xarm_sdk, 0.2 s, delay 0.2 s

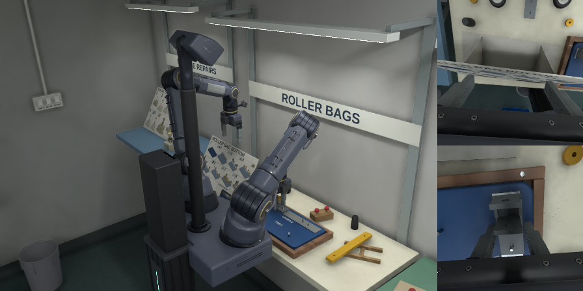R 411 45 57, -1 0 -100, 100 0 -1, 44. L 392 351 298, 0 0 -100, 0 -100 0, 110. Base. Camera -690 -1156 1030, 51 77 -38, 82 -57 -6
right.set_servo_cartesian([411.5, 45.5, 56.7, -179.6, 0.0, 90.0])
right.set_gripper_position(342)
left.set_servo_cartesian([392.1, 350.6, 298.0, 179.9, 0.1, 0.0])
left.set_gripper_position(850)
base.move(0.0, 0.0, 0.0)

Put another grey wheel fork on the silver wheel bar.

right.set_servo_cartesian([411.2, 45.4, 61.9, -179.6, 0.0, 90.0])
right.set_gripper_position(446)
left.set_servo_cartesian([396.2, 344.3, 296.5, 180.0, 0.0, 0.0])
base.move(-0.1, -0.1, 0.0)
